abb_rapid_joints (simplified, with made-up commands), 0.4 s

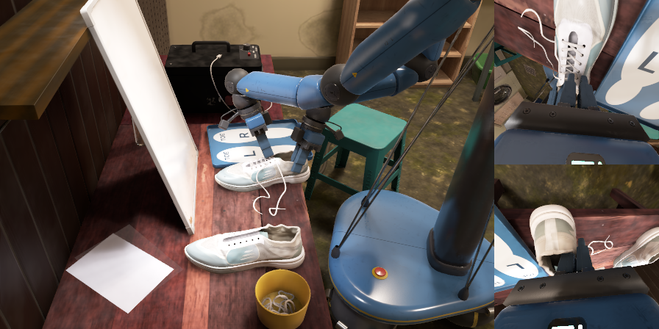R joints -39 -5 95 10 -64 3, 383 72 58, 24 38 -89, -58 79 18, 9. L joints -21 31 50 2 -109 -133, 471 59 86, -45 14 -88, 36 -88 -32, 11. Torso joints 497. Base. Camera 239 1090 825, 22 -77 -60, -96 -28 1
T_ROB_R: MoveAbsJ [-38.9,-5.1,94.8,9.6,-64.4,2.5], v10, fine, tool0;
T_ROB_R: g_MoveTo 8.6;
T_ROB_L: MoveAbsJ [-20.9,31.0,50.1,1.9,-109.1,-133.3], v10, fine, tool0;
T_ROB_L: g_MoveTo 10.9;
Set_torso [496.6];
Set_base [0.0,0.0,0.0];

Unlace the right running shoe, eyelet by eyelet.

T_ROB_R: MoveAbsJ [-39.0,-5.1,94.1,9.4,-64.0,2.6], v10, fine, tool0;
T_ROB_R: g_MoveTo 0.0;
T_ROB_L: MoveAbsJ [-20.8,31.2,49.3,1.8,-108.5,-133.4], v10, fine, tool0;
T_ROB_L: g_MoveTo 0.0;
